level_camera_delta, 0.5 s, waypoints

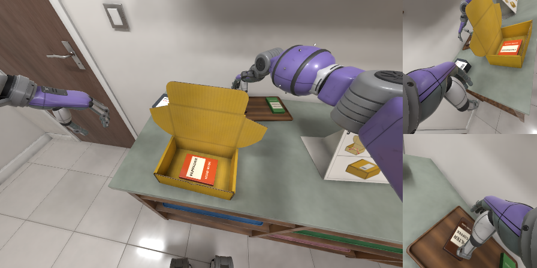R 182 380 562, 0 100 -1, -26 1 97, 96, tips 15 -8 122, 21 105 123, 4 111 121, -12 114 117. L -320 295 273, 0 100 0, -76 0 -64, 39, tips 15 -20 124, 21 -74 125, 4 -74 125, -13 -75 122. Base. Head 0 50. Camera 1317, 0 77 64, 100 0 0

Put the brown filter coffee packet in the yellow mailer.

R498521502501508500500t500488497i500509497m500503500r500500499 L501500500500500500501t500500500m500501500r500500500 B500500500
